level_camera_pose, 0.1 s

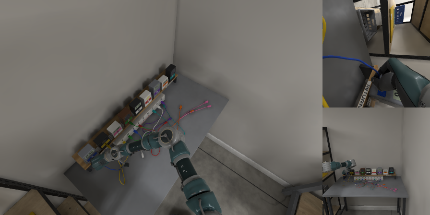R -388 1000 271, -56 72 42, -60 0 -80, 0, tips 20 45 122, 17 50 125, 6 44 66, -10 40 59, -21 41 54. Base. Camera 1119, 0 83 55, 100 0 0
R403750318444572542440500420000t500500500i500500500m500500500r500500500l500500500 B500500500

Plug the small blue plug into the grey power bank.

R401749319446571546439505421000t499526485i507470482m500500497r500501499l500500499
